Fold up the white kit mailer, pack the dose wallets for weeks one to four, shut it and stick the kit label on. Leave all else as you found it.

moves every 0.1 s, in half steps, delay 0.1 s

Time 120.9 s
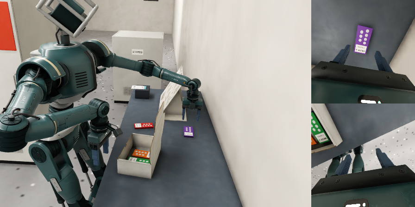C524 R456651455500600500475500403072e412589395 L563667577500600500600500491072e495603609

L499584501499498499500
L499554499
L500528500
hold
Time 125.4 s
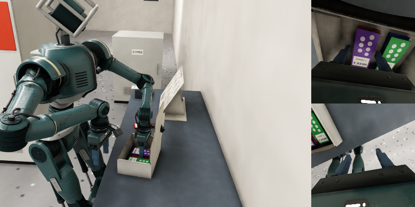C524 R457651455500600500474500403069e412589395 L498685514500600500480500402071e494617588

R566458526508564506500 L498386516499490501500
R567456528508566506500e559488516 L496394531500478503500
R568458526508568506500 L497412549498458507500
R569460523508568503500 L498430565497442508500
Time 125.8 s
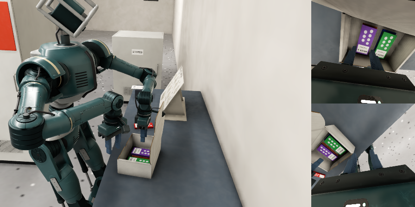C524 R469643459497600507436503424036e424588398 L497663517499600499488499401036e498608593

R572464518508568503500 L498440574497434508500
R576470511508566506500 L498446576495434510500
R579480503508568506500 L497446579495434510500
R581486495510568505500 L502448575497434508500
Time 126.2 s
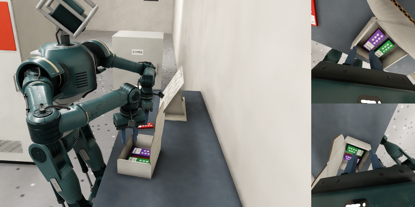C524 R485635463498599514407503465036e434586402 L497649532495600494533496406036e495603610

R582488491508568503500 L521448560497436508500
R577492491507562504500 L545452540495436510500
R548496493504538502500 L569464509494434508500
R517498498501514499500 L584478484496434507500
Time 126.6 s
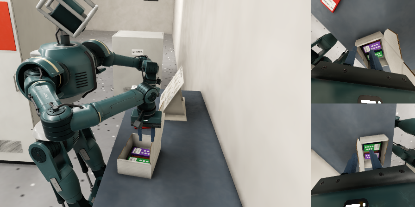C524 R500632462502598520400501508036e441587406 L500639544494599488569496428036e489598624

L587486470497436508500
L582488467496440507500
L552494479496462504500
L519498494
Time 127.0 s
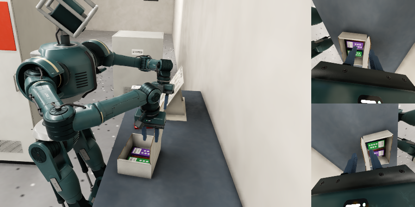C524 R504632461504598521402500520036e442587407 L519633540495598481597500475036e493597618

hold
hold
L501502499501500499500
hold
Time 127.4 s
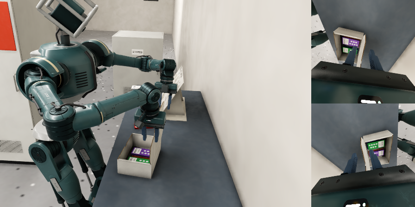C524 R504632461504598520402500520036e442587407 L521633539496598479598500480036e493597617

R501520504 L497518494
R502552511 L496550487
R502562514500500500478 L496562487500500500478
R501546510 L499546493
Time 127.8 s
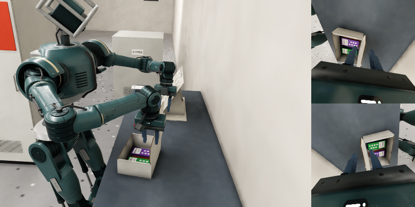C524 R505637462504598520402500520036e442589407 L521638538496598480598500481036e493600616

R500522503500500500469 L499522499500500500469
hold
hold
hold
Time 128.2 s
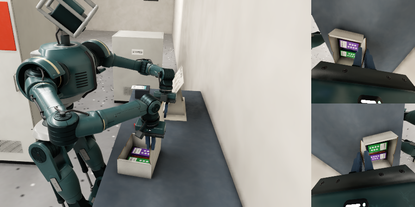C524 R505643464504598521402500520004e442591408 L521645537496598480598500481004e493602616

R497502500500508500500 L497500500499492499500
R493502501500522500500 L493500498500478500500
R489502502500532500500e489492491 L489500500499468501500
R487502504500536500500 L487500501499466501500
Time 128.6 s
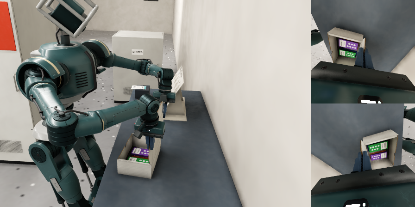C524 R504643464506598520404500527002e442592407 L520645537498598480599500488002e492602616

R489502505500536500500 L487500498499466501500
R489502505500534500500 L487500498499464501500
R490502507500536500500 L487500498500464500500
R490502507500536500500 L489498497500466500500
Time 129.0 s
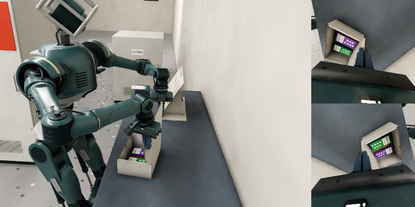C524 R502643465510598519412500548002e439590406 L518645537502598480599500510002e491603618

R491502508499536501500 L487500495499464501500
R491502508499536501500 L487500495499464501500
R491502508500534500500 L489498494500466500500
R491502508500534500500 L489498494500466500500
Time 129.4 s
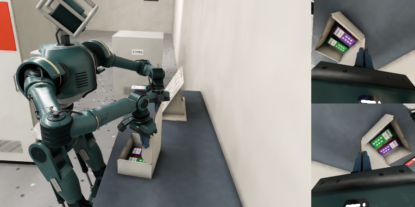C524 R500643466515598515428500569002e439591405 L515645537508598481593500536002e491604618

R491502511499536501500 L488500493500464503500
R493500512499536501500 L490500493500464503500
R494502511500536503500 L492500491499464501500
R494502511500534500500 L490500490500464500500
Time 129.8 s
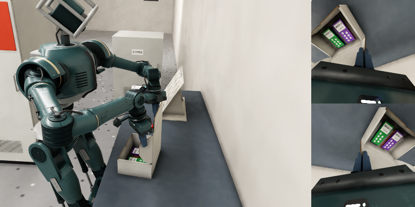C524 R498643468518598511448500585002e439591406 L513645535513598483581500559002e491606616

R495502513500534500500 L490500490500466500500
R498502513500534500500 L490500490499466501500
R498502513499536501500 L493500490499466501500
R498502513500536500500 L495498489501466501500
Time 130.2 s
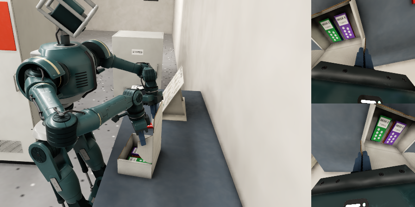C524 R497643471520598506471500596002e442592408 L511645534517598487563499578002e492607613

R498502513500534500500 L495498489500464500500
R500502514500534500500 L495500489499464501500
R501502513500536500500 L495500489499464501500
R501502513500536500500e521498516 L496500487499466501500e508498476
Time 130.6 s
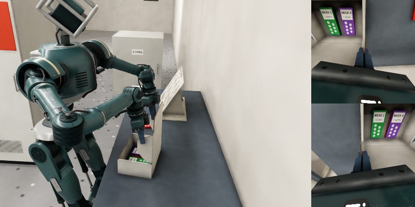C524 R496643474521598501497500600002e445594410 L509645531520598492541499591002e493609608

Le510480490
R500502497499492501500 L500500503500508503500
R500502489500470500500 L501498510500528503500
R499502487500464500500 L502498511500534500500
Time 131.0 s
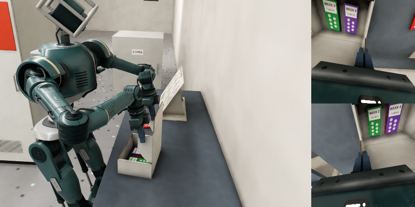C524 R497643475521598497513500599002e447593412 L509645530520598495527500596002e495607606

R500502486500464500512 L505500511500534500512
R502502487500464500500 L507500510499534501500
R503500486500464500500 L507500510500534500500
R503498489500464500500 L507500510500536500500
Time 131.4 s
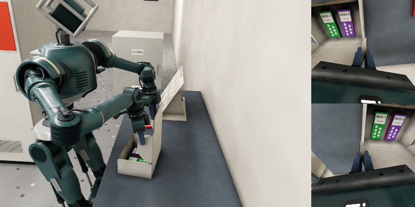C524 R496644472521598503486500599013e443592409 L510645532518598490551500586014e494605611

R503498489500466500512 L507498510500536500512
R506496489500466500500 L508496512500534500500
R506494486500464500500 L510494510500534500500
R505494487500466500500 L510494507500534500500
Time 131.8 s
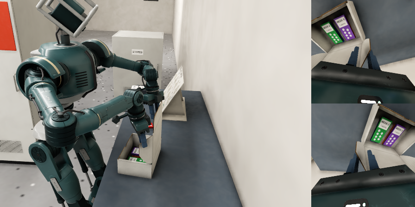C524 R497643470520598508464500593026e440592407 L511644534515598486569500572026e492604615

R507478488500460500500 L512480507500540500500
R512452486500450500500 L517452509500550500500
R518446481500448500504 L525448512500552500504
R525470477500454500500 L531470512500546500500
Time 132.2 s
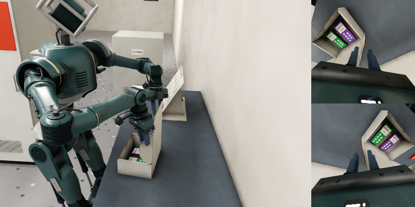C524 R499638467516598514434500576026e439589405 L514639536509598482589500545027e492600618

R531490474500460500500 L536490512500540500500
R531496474500462500500 L539496513500538500500
R523496481500470500500 L529498511500530500500
R510498490 L513500505
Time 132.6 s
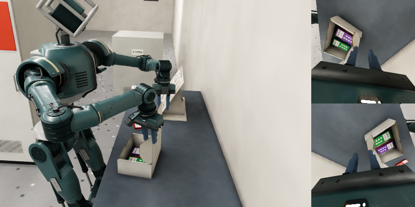C524 R505633462511598518414500551030e440587406 L522634539503598480599500514031e493597618

hold
R500500500500500500500 L500500500
hold
hold
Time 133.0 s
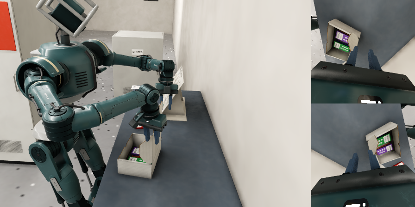C524 R506633461509598519411500546030e441587406 L523634539502598479600500508031e493597618

R500512500500484500500 L500512500500516500500
R500524500500470500500 L500522500500532500500
R503530500500464500500 L501528499500536500500
R501530501500464500500 L501530499500534500500
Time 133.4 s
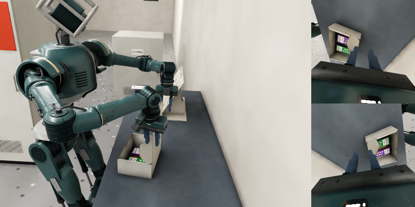C524 R506636460507598520405500533030e441588407 L523637539499598480600500493031e493597618

R497534503500478500500 L496534498500522500500
R493538510500492500507 L490538495497508500507
R487526524506498497500 L476526484493500501500
R482510539511500498513e493504496 L467508471489500502509
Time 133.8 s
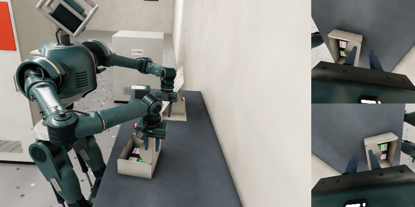C524 R506644462504598521402500519036e442591408 L522645539496598479598500480038e493600617

R487502545517502498500 L470500459483500502500e497508500
R498500548521502496495 L480500456479500504495
R506502544526500495500 L489502459476500506500
R507504540527500494483 L493504460473500506486
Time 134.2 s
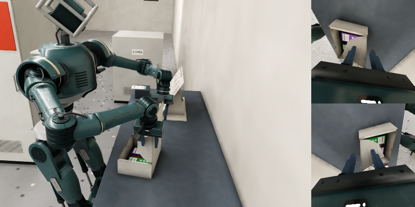C524 R504644471507594534402500520040e441593407 L517645530493594466598500480040e492603617

R509502536527500494500 L496500463472498505500
R512502533526500495469 L500500467474498505469
R516502526520500495500 L505500470480500505500
R516502520516500496500 L506500475484500504500
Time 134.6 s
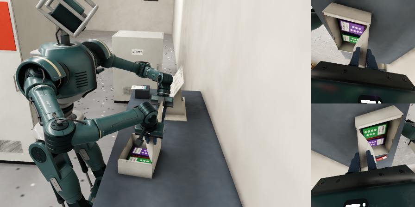C524 R506645478510586550402500519015e439598407 L516646524490586450598500481015e489607618

R511502512 L505502485490500501500
hold
hold
R501500507501502499525 L497502491500500500525
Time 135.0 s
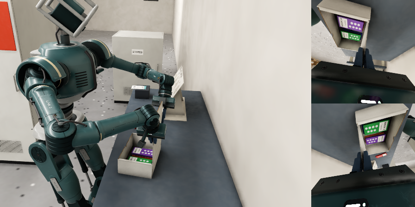C524 R507645479510584554402500518006e440599408 L518646522489583446598500481006e489608618

R496500501497502500500 L494500500504500499500
R490500490490502501534 L492500515511500498530
R484498474479502504500 L493498531520500495500
R481498463472502505500 L497498541528500495500
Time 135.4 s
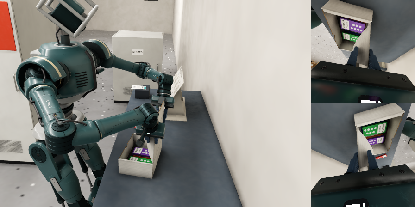C524 R506645478510586550402500519029e440599408 L516646524490587451598500480033e489608618

R484498457469500505500 L504498545531500495500
R491498456470500506500 L509498544530500494500
R495496472480500505500 L506498527519500496500
hold
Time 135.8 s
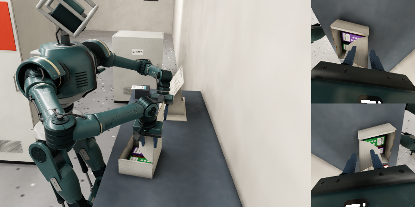C524 R503644469506595530402500520040e440594407 L517645533494595470598500480040e491603618

R500500500 L499502501
hold
hold
R496448498493500501496 L486486526504512493496
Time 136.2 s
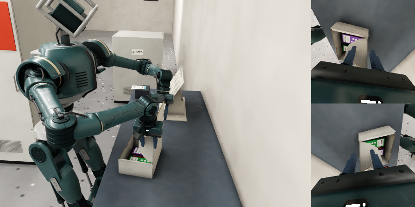C524 R503644469506596529402500519040e441593407 L517645533494596471598500480040e492602618

R494396500484500504500 L471474551509528486500
R502374514480500502500 L462478553512540481500
R516382532480500505500 L459494538515550478500
R529400555480500505500 L457510524518554478500
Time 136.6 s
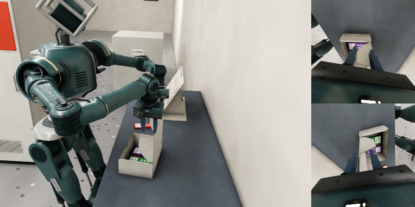C524 R503624471504598518402501519036e446584409 L511641542499598479591491459036e489599624

R536422576480500505500 L454520516516554476500
R535458602481500504500 L452524510516554476500
R531490606481500504500 L453526508516554476500
R518504568487500501500 L453526506516554476500
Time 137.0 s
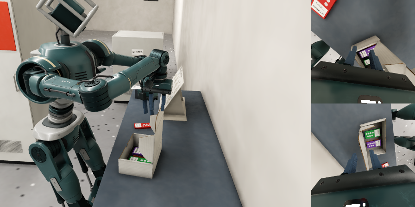C524 R510610489500600504402499519036e462573427 L501646545511599489564485425036e488599625

R506502524 L453528503516554476500
R500500500 L458532493516554476500
L465536486516552476500
L478538477515552478500
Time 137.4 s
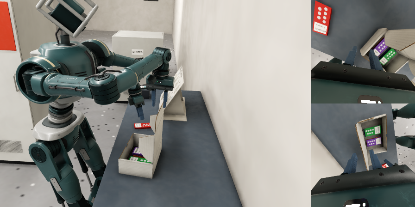C524 R512611494500600500402500520036e468571436 L493651545524597494531487406036e489601623

L488540467513554476500
L497542459515550478500
L499542458512542481500
L499526473506524489500
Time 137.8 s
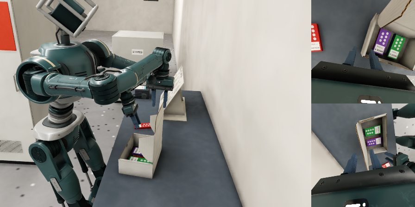C524 R512611494500600500402500520036e468571436 L490660539538592493491496400036e492606614

L500510492
hold
L500500500500500500500
R500506500 L503506500
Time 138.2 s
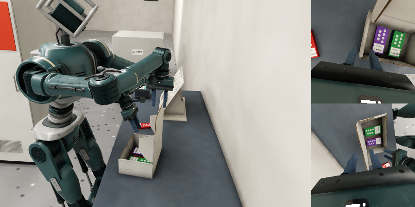C524 R512611494500600500402500520036e468571436 L490664535541591492480500402036e493608610

R500530500e499508496 L516536496
R501554499500500500480 L530566494500500500482
R501552499 L530566494
R500534500500500500465 L520546495500500500467
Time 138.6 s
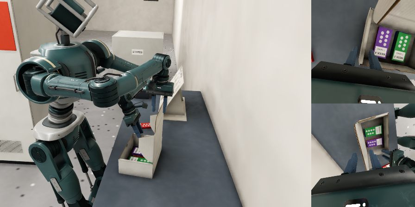C524 R512618494500600500402500520030e467573435 L494673535542591492480501402029e492610610

R500516500 L509522497
hold
hold
R501500499500500497500
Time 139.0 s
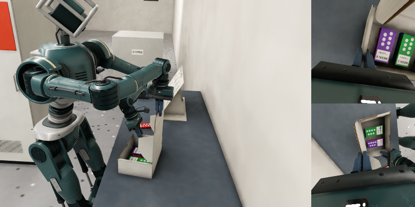C524 R512621494500600500402500520003e467576435 L496677534542591492480500402009e491612609

R511502498498500486500
R524506494494500470500
R543514490491500456500
R557526488489500447500
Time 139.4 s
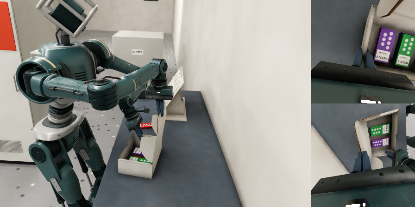C524 R515622494514599497403515520002e467575434 L496677534542591492480500402009e491612609

R566542485489500444500
R567558484489498447500
R564574486490498454500
R560586485491500462500
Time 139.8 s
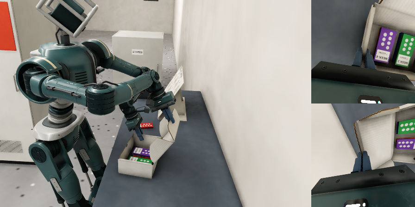C524 R529630491551585490416552517002e465578431 L496677534542591492480500402009e491612609

R551592487494500473500
R538584491496500484500
R507526496
R476464503500498503500
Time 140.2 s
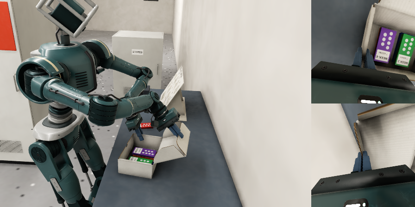C524 R539646489565575487427567515002e466589433 L496677534542591492480500402009e491612609

R457432507501500513500
R452430510504500521512
R449436510505500528500
R449446510506498530520
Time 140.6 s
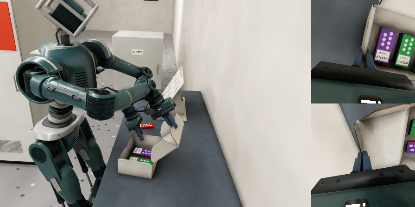C524 R530632491557582489420558517008e465582431 L496677534542590492480500402009e491612609

R462454509506500530500
R473460506506500530504
R479458506505500531500
R477460505506500530500
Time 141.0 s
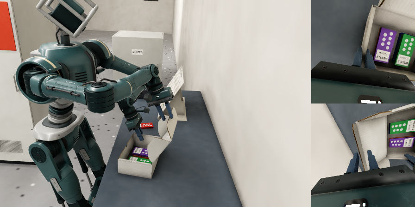C524 R522623492538592493409538518026e465576430 L496677534542590492480500402009e491612609

R484474504504500519500
R494492503501500507500
hold
R501500499
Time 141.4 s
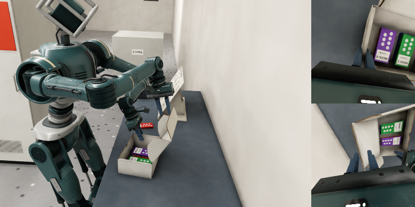C524 R519618493527596495406527519026e466573432 L496677534542590492480500402009e491612609

R506498497500500500516
R530488491
R558476486500502500530
R571470482
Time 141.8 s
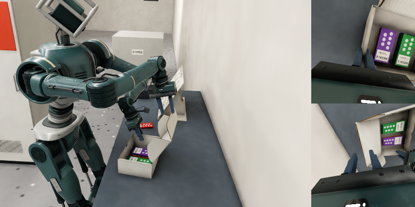C524 R524616492527596495406527519040e466573433 L496677534542590492480500402009e491612609

R567478484500502500500
R549514487500502503500
R520548495501500507500
R463556507504500519500
